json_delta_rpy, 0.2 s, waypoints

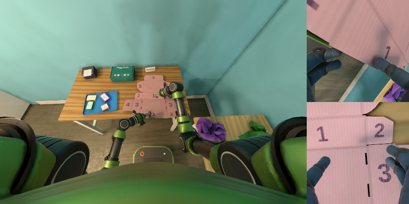R 581 -90 79, 30 -4 -95, 3 -100 5, 99, tips 0 -59 145, 12 57 147, -12 57 147. L 385 52 51, 29 -40 -87, 51 -70 50, 52, tips 0 35 133, 12 -34 134, -12 -34 134. Base. Head 0 61. Camera 99 0 848, 49 0 -87, 0 -100 0

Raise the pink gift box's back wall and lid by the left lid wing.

{"right": {"position": {"x": -38.5, "y": 15.5, "z": 13.3}, "rotation": {"roll": -0.6, "pitch": -11.9, "yaw": -1.9}, "grip": 0.79, "thumb": {"thumb_x": 0.0, "thumb_y": 0.2, "thumb_z": 0.0}, "index": {"index_x": 0.0, "index_y": -0.1, "index_z": 0.1}, "middle": {"middle_x": 0.0, "middle_y": 0.4, "middle_z": -0.1}}, "left": {"position": {"x": -13.6, "y": 36.6, "z": 30.3}, "rotation": {"roll": -0.2, "pitch": -0.5, "yaw": -0.4}, "grip": 0.43, "thumb": {"thumb_x": 0.0, "thumb_y": 1.0, "thumb_z": 1.0}, "index": {"index_x": 0.0, "index_y": -0.9, "index_z": 0.9}, "middle": {"middle_x": 0.0, "middle_y": -1.0, "middle_z": 1.0}}, "base": {"forward": 0.0, "left": -0.5, "turn_left": 0.0}, "head": {"pan": -0.1, "tilt": 0.0}}
